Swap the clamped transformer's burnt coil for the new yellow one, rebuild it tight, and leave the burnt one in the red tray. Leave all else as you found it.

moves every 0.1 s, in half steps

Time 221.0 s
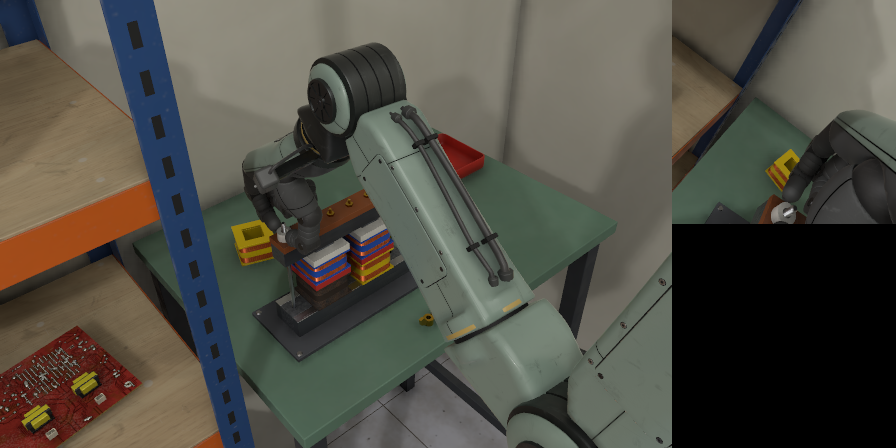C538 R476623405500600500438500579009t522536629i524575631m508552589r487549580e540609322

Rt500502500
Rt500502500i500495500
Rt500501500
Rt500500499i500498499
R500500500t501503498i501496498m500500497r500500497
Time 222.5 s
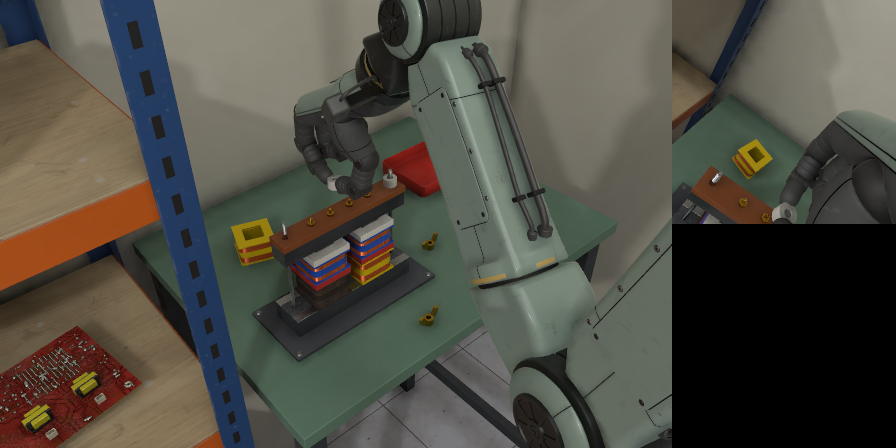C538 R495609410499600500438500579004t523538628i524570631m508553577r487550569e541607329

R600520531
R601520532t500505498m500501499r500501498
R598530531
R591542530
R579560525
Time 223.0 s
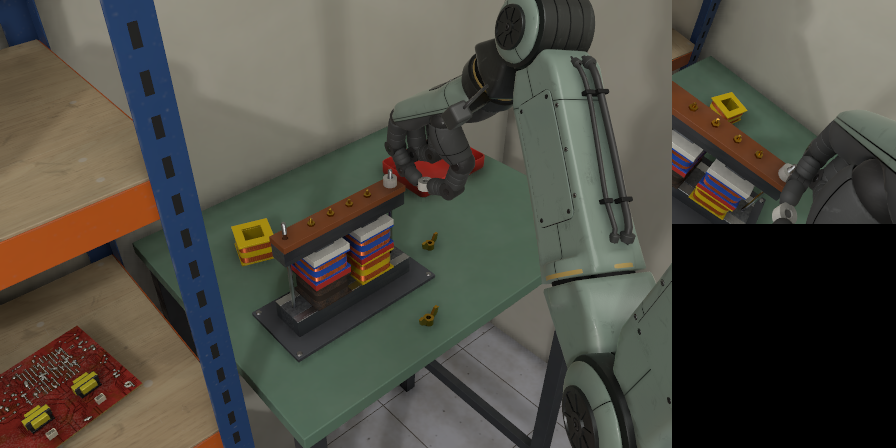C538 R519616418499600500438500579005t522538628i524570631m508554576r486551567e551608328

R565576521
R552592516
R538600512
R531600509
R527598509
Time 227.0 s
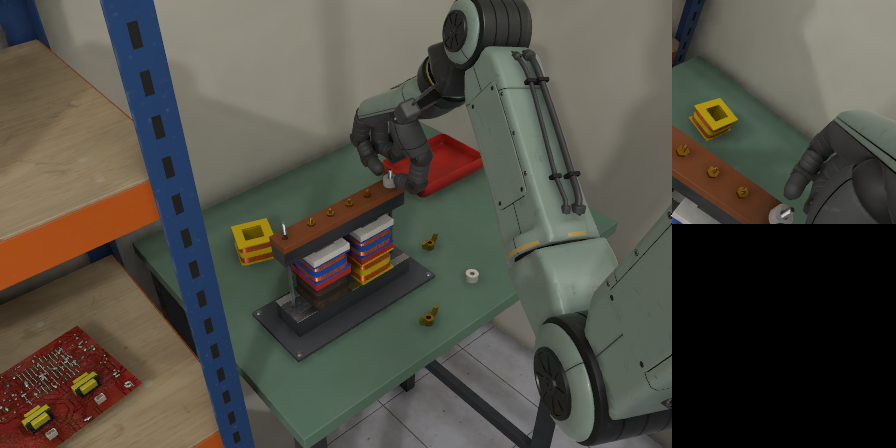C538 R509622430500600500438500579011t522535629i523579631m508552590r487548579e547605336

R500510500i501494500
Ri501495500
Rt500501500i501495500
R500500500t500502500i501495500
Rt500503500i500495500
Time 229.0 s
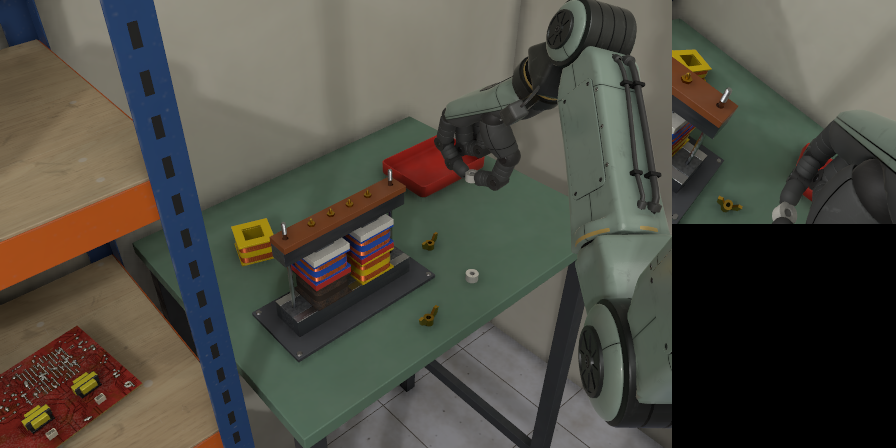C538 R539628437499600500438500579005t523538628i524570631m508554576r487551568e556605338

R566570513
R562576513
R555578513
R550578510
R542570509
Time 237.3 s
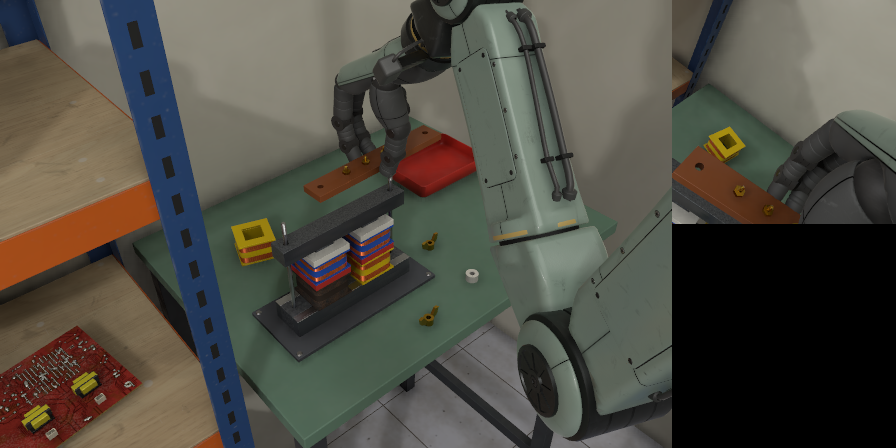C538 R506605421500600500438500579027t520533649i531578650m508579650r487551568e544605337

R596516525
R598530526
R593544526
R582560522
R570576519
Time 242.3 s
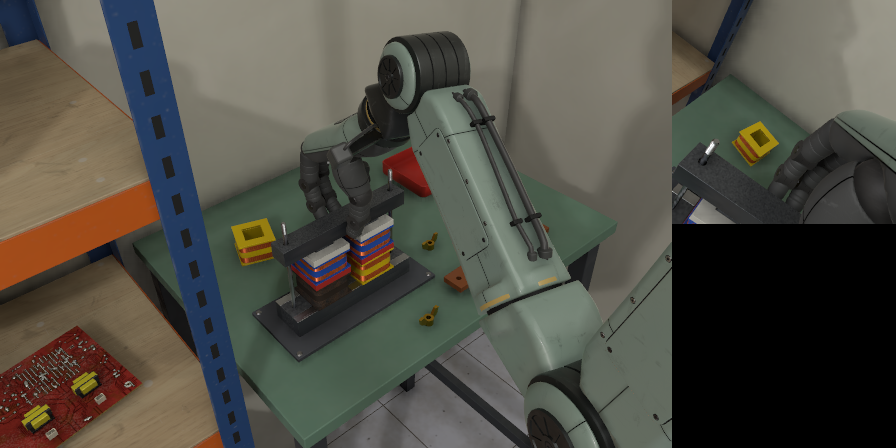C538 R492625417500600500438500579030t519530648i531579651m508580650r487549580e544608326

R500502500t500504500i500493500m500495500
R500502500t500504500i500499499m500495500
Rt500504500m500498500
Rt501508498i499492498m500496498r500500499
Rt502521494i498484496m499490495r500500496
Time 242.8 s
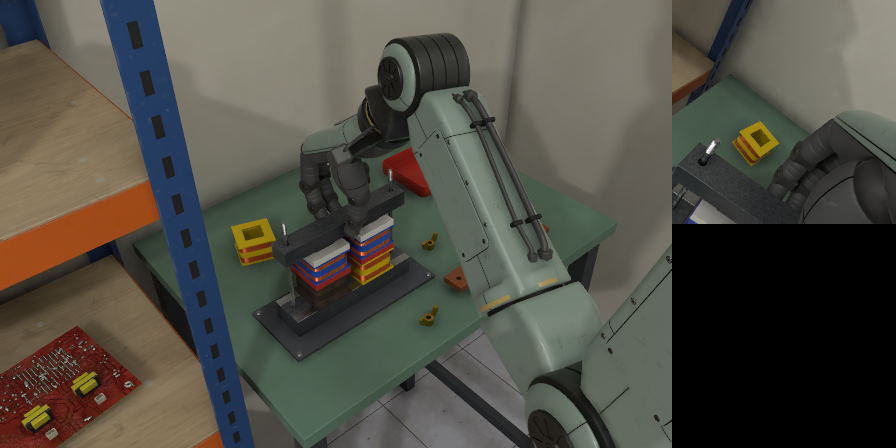C538 R492625417500600500438500579024t520534648i531576650m509577650r487549579e544608326

Rt503532488i497479493m499483492
Rt503533488i496480493r500500496
Rt504534487i496479493m499484493r500500497
R501500498500498500500r500500497
Rr500500497
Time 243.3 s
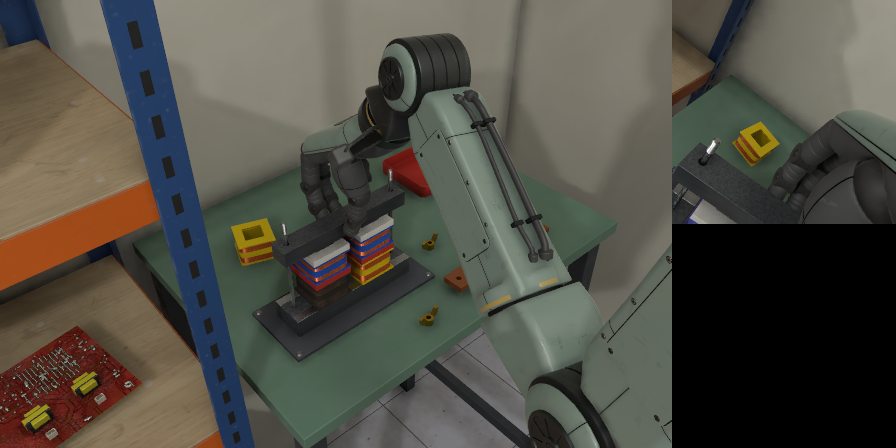C538 R492625417499600500438500578022t519535648i531575651m508575649r487549573e544608326

R500496500r500501497
R500478500
R500460500r500501497
R501446498
R501436498
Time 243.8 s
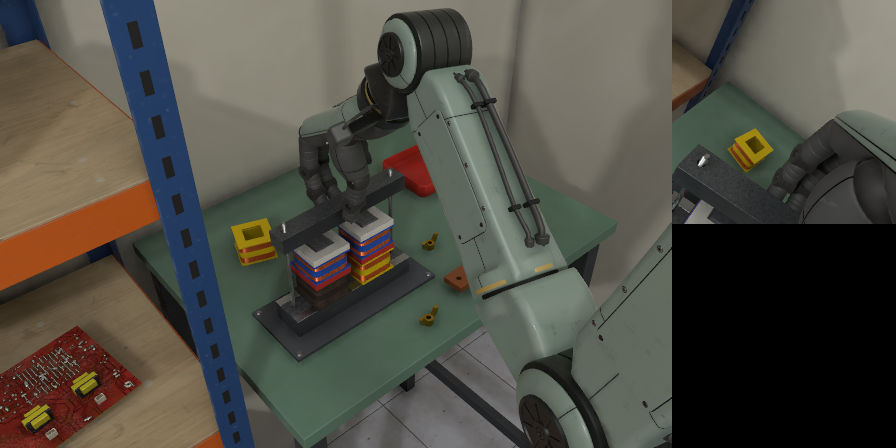C538 R492618417500600500438500578022t520535648i531575651m508576650r487550569e543608329

R500438500r500501498
R501442503
R501446509
R500452520
R499468532
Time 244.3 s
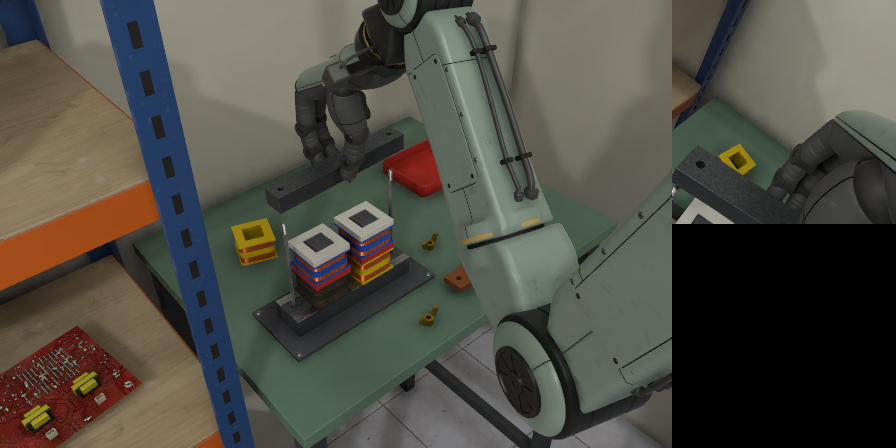C538 R492605420500600500438500578022t519534648i531575651m508575650r487551567e539604338

R500492541
R497518553
R497536564
R498550575
R499560580
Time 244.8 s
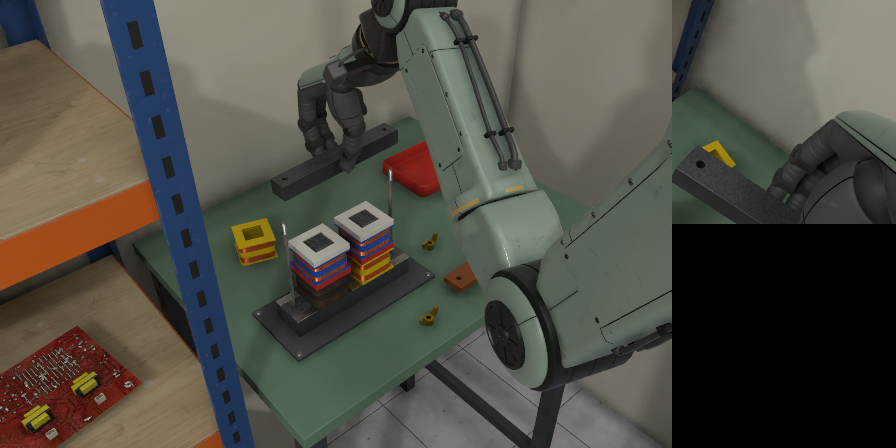C538 R491615438500600499438501578022t519534648i531575651m508576650r487551567e538600346

R498566577
R498572571
R499576563
R498580556
R500580552
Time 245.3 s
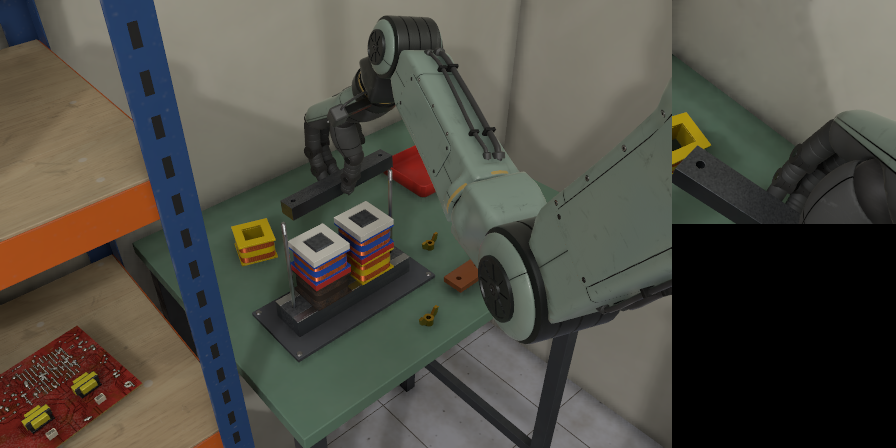C538 R491635454500600499438501578022t519534648i531575651m508576650r487551567e538596354

R500576546
R500562537
R498544525
R499530513
R499524502t502522493i498486495m499489495
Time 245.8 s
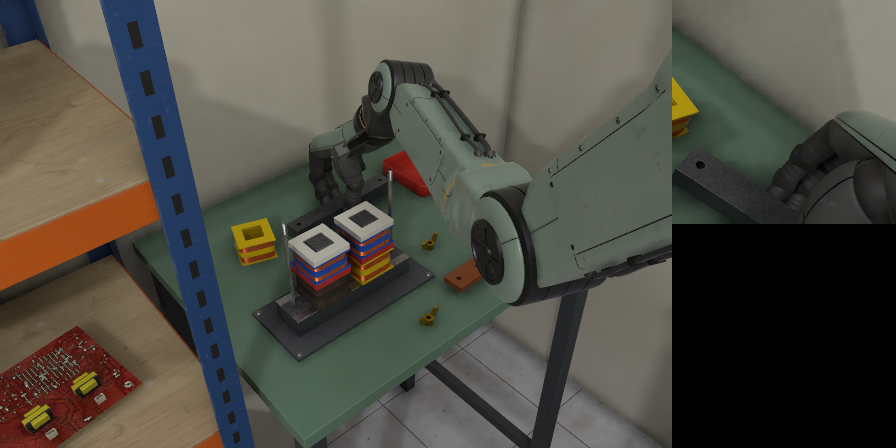C538 R491653464500600499438501578022t519534648i531575651m508576650r487551567e537591361

R499512497t500505499i500497499m500497499
R499502497t500499500i500501500m500501500
hold
R501500498i500501500m500501500
Rt500500499i500501500m500501500
Rt500498500i500504500m500504500
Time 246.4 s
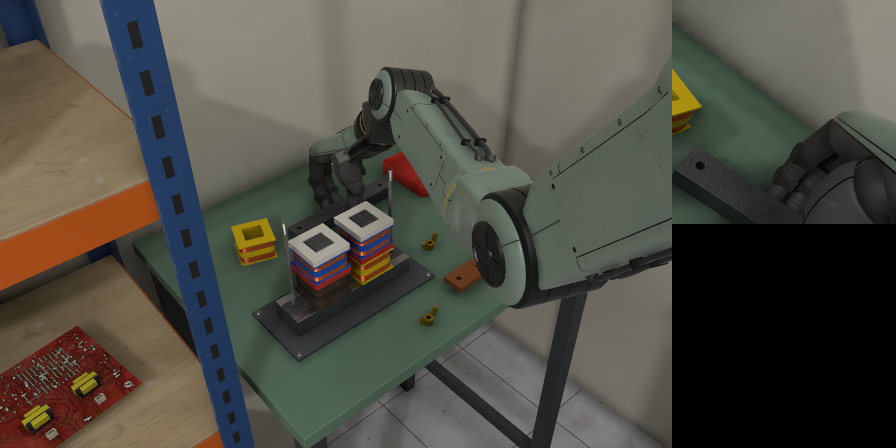C538 R491654463500600500438500578027t519531648i531577651m508578650r487551567e537591360

Rt501494500i499509500m500507500r500499504
Rt501492500i499510499m500509500r500499506
Rt500495500m500506500r500500508
Rt500499500i500502499r500499507
R500492500r500499506
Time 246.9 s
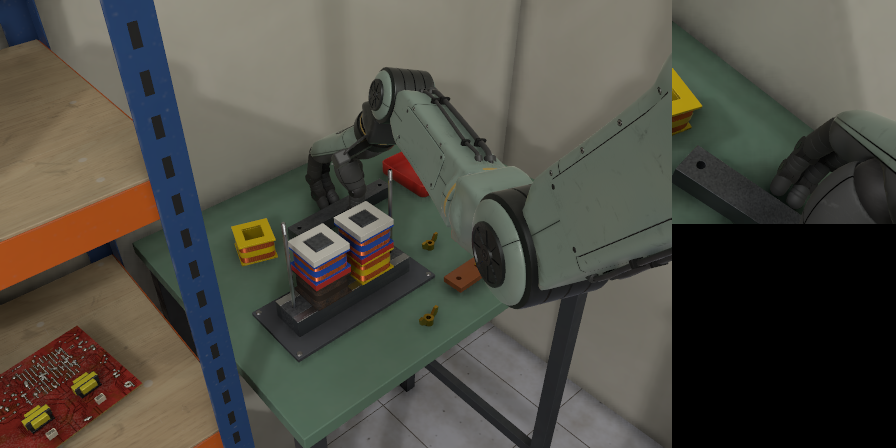C538 R491654463500600500438500578043t519525648i530587650m509587650r487549577e537591360

R500484500
R500486500r500499502
hold
hold
hold
R500498500t500498501i500504501m500501500
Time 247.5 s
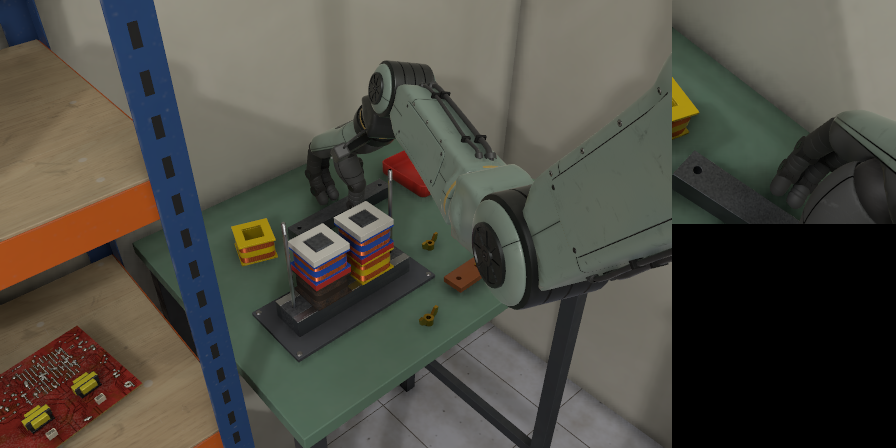C538 R491652463500600500438500578043t519525648i531587650m509587650r487548580e537591360

Rt500487502i499515503m499509501r500499511
Rt500475502i498524502m498523502r499506538
Rt501472499i497531498m497532500r497544562
Rt500475497i497521498m498528499r499574551
Rt500485497i499513497m499517498r498568524
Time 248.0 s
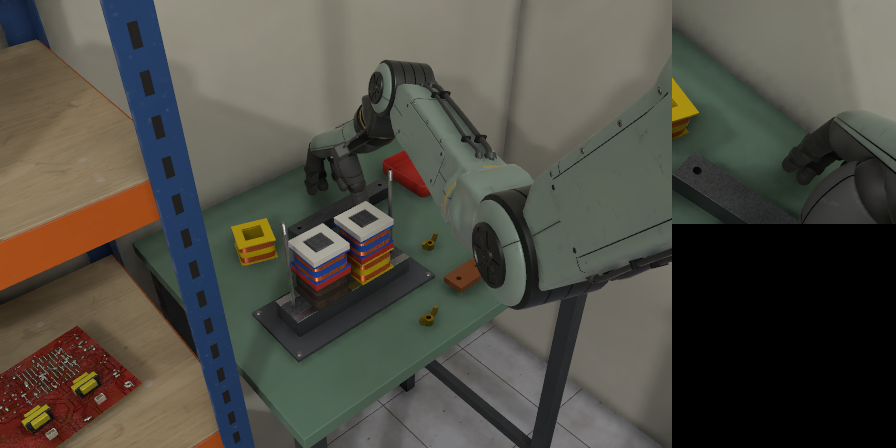C538 R491652463500600500438500578112t520491649i527623650m506622651r485603647e537591360

Rr498532504
Rr499513498
Rt500501501i500501500m499499500r500502499
R499484497t500504501i500498500m499495500r500498499
R500464496t500508501i500494500m500492500r500492500
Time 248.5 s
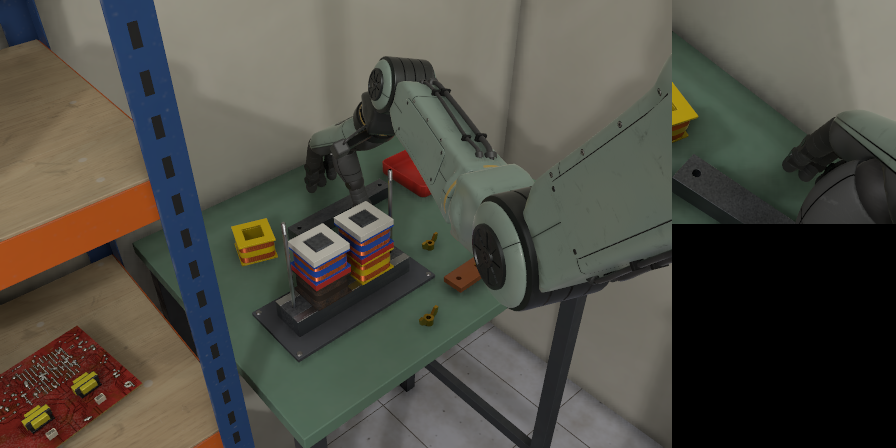C538 R491651463500600500438500578115t519489648i527621650m505624650r484622646e537592360

R499440493t500510501i500491500m500490500r500490500
R498422488t500510500i500491499m500490500r500489500
R498408484i500490499m500489500r500489500
R498404480t500504499i500490500m500489500r500490500
R496412464t500503498i500496500m500495500r500496500
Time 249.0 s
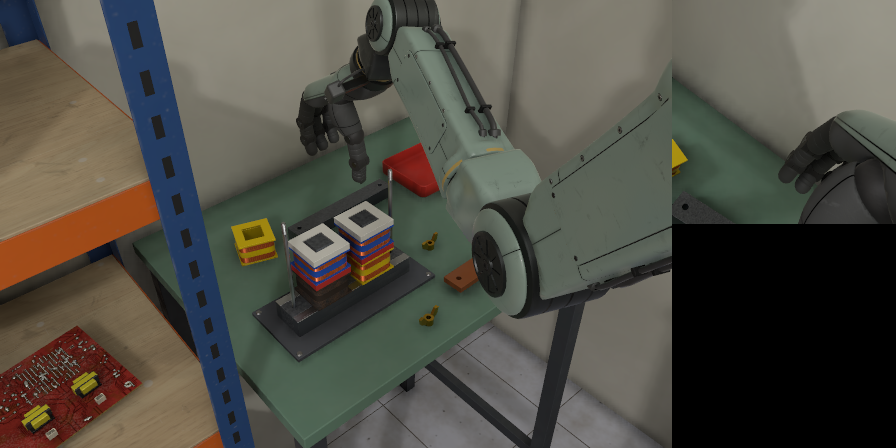C538 R490626459499600501438499578084t520502649i527604650m505606650r484604646e537593359

R494426443t500506500i500497500m500495500r500497500
R491448420t500499500i500499500m500499500
R488470406t500505501i500495500m500496500
R488488399t500502500i500499500m500498500
R489496398
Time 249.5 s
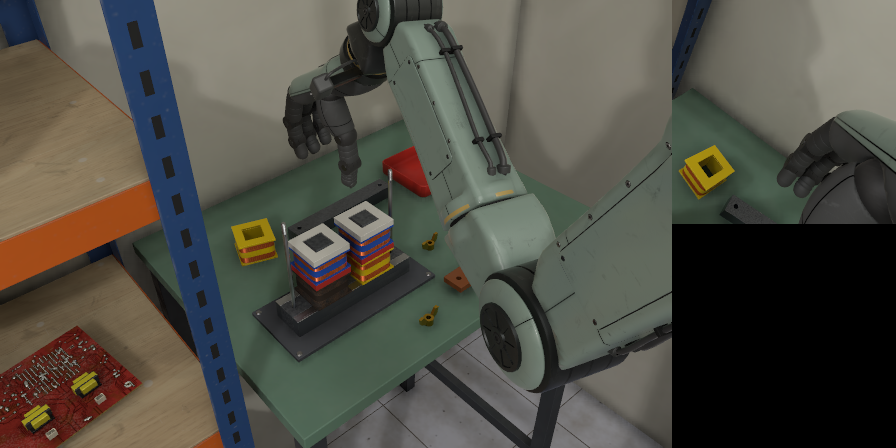C538 R487616435499600501438499578075t520508649i527600650m505602650r484603646e537600346

R488500399t500501499
R489502404t500503500
R491514420t500506500i500496500m500498500
R492528438t500502500i500501500m500500499
R495540456i500501500
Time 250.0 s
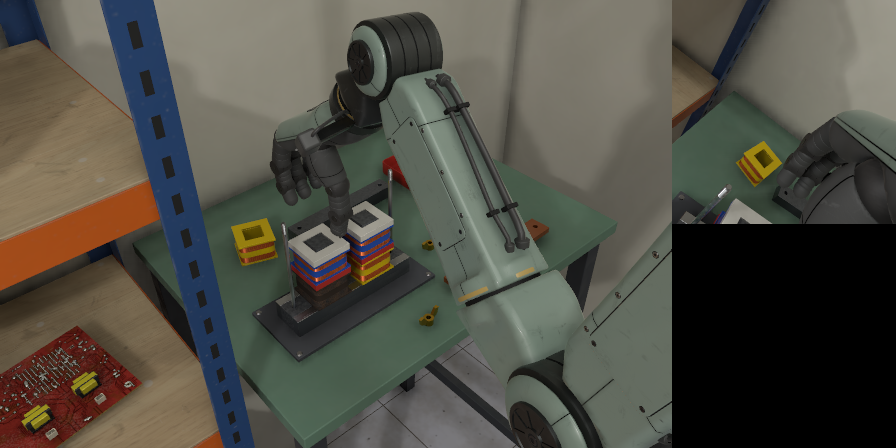C538 R485620413500600501438499578070t520511649i527600650m505601650r484603646e540607328

R496544472m500501500
R499546487
R500546496
R500548500
R500546500
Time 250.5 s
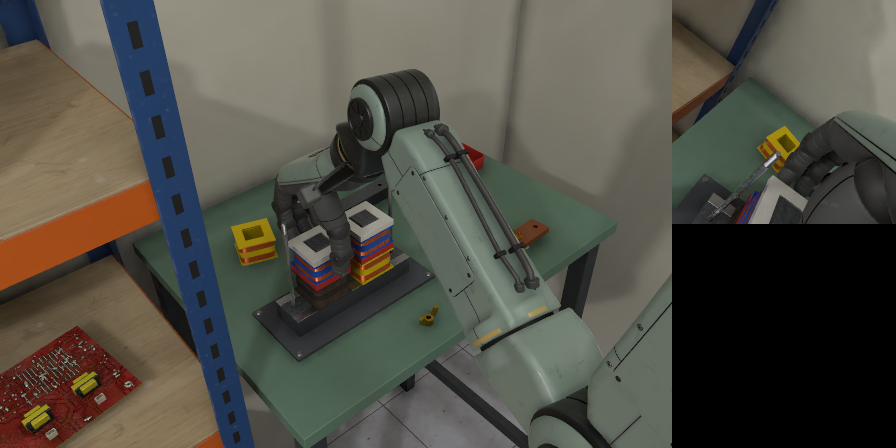C538 R485633411500600500438500578072t520511649i527601650m505602650r484603646e544610321

R500546500
R500544500t500501500i500499500m500499500r500499500
R500534500t500504500i500495500m500495500r500496500
R501524498t500505500r500495500
R501514498i500495500m500495500r500495500
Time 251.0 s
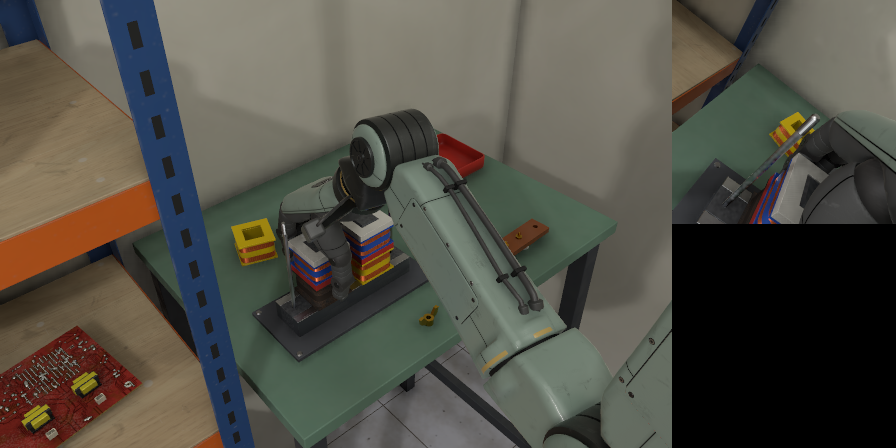C538 R485642410500600500438500578064t520514649i527597650m505597650r484598646e546610317

R500506500t500504500i500495500m500495500r500495500
Rt500504500i500495500m500495500r500495500
R500500500i500495500m500495500r500495500
Rt500504500i500495500m500495500r500495500
Rt499504500i500501500m500501500r500495500
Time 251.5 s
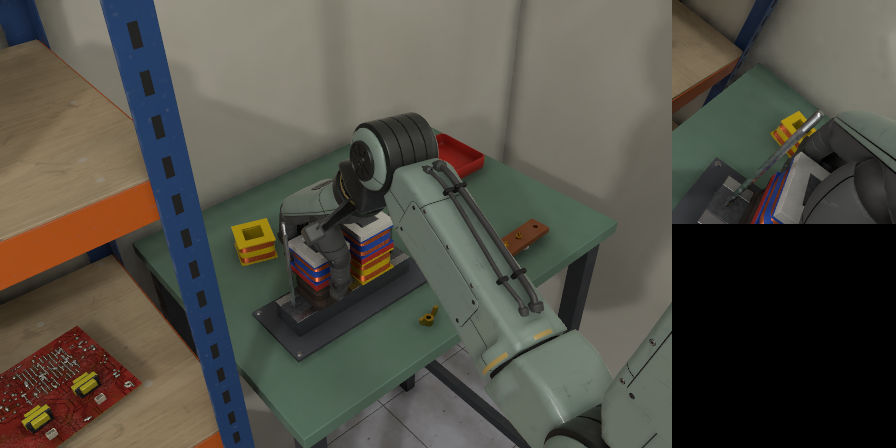C538 R484643411500600500438500578054t520519649i527591650m505591650r484591646e546610317

Rt500501500i500499500m500499500r500495500
Rt500508499i500495499m500497499r500498499
R502502501t501515498i500489499m500494499r500497499
Rt501519496i500488498m500494498
R500498500t501518497
R500484500t501519497i499488498m500493499
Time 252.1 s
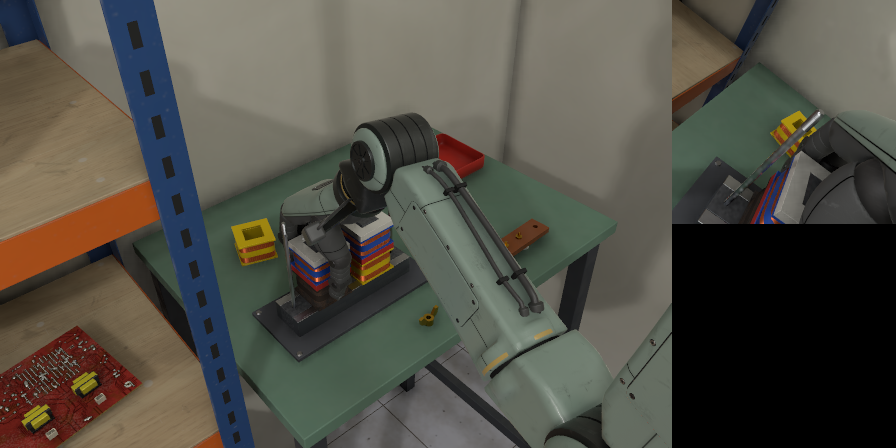C538 R485643411500600500438500578051t520521649i527591650m505591650r484589645e546610317

R500464500
R500442500
R501430498
R501428498
R500430500
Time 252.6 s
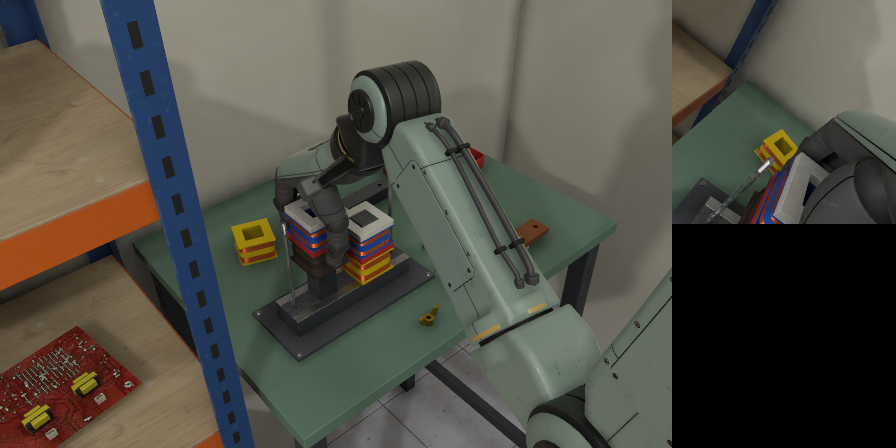C538 R485627411500600500438500578051t520521649i527591650m505591650r484589645e543609321

R502434501
R505440504500502500500
R510444517500504500500
R515444530500506500500
R523434542498508499500
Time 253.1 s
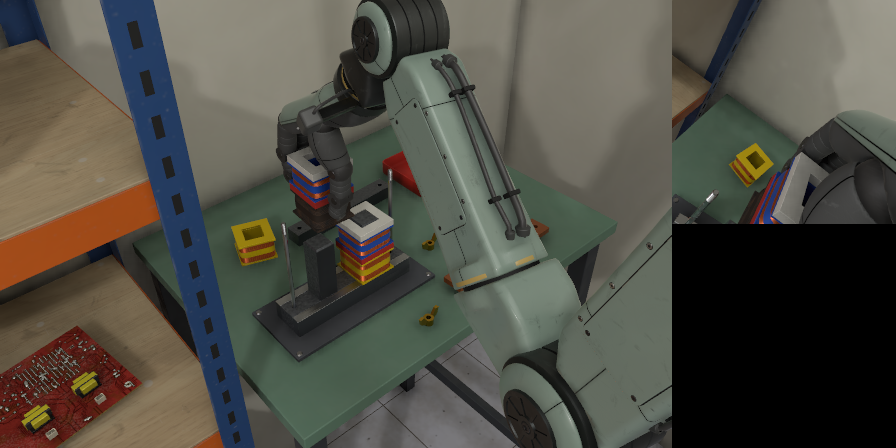C538 R487612415499600500441500580051t521521649i527590650m505590650r484589645e540607330

R532424553498510499500
R538430564500510500500t499520496i500488498
R541448572501510498500
R545480578501516498500
R547510583500520500500
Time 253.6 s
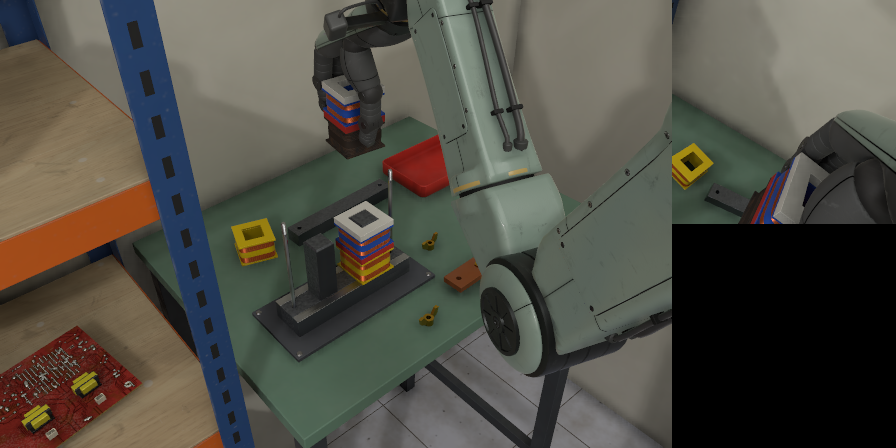C538 R499600435500600499451501587051t520521649i527590650m505591650r484589645e538599348

R548532581502520501500
R548542581503518499500
R549548579503518499500
R546546580503518499500
R545548578503516499500
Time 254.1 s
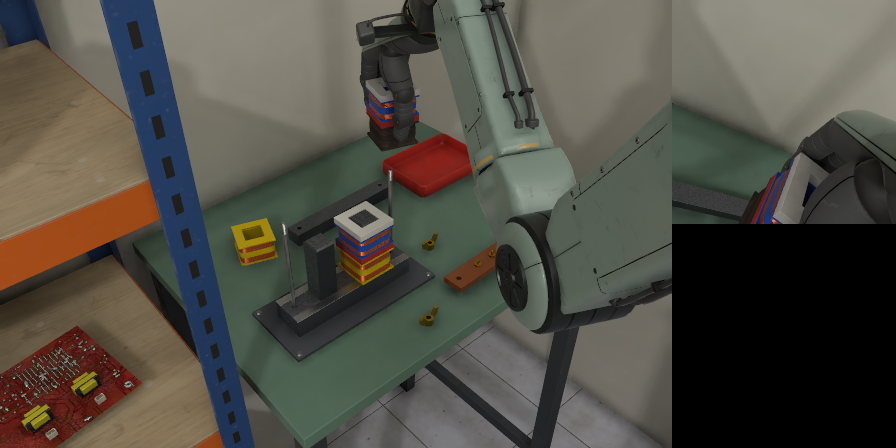C538 R512613458500600499467501594051t520521649i527590650m505591650r484589645e542595356

R546548580504516500500
R548548581502516501500
R546546580502518501500
R545550578504518500500
R543556573504518500500
